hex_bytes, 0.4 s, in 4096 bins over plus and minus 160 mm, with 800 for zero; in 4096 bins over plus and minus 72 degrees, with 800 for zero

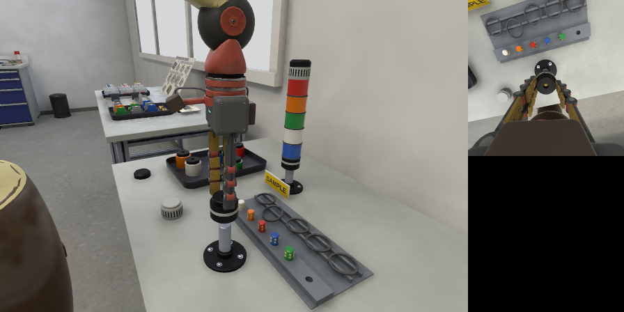R -15 249 427, -1 100 0, 28 1 -96, 43. Camera 405, 0 39 92, 100 -1 0

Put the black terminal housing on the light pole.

7F980780C8008057FDBF0
